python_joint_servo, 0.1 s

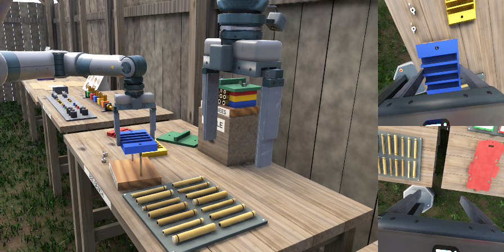R joints -21 133 25 117 126 -72 38, 482 -361 322, 0 0 -100, 0 -100 0, 128. L joints 85 52 -85 112 -93 92 -39, 559 277 126, 0 0 -100, 99 -17 0, 110. Torso joints 712. Base. Camera 159 -754 495, 49 82 -28, 86 -51 2
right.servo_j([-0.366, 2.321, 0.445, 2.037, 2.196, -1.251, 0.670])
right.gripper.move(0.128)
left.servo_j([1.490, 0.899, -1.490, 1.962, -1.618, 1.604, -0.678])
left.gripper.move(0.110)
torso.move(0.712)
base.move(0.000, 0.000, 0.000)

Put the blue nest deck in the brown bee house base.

left.servo_j([1.470, 0.901, -1.496, 1.963, -1.638, 1.588, -0.679])
left.gripper.move(0.098)
